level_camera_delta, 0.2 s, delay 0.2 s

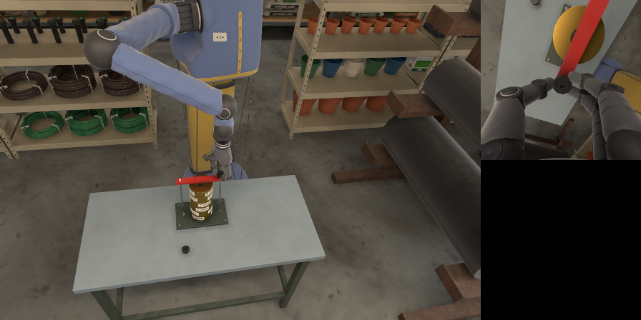R -5 1043 890, 0 100 1, -49 -1 87, 22, tips 0 -22 175, 15 22 177, -15 23 178. Base. Camera 1345, 5 73 68, 100 -8 0

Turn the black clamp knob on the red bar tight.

R498498501499584500485t500520491i500484494m500482494 B500500500
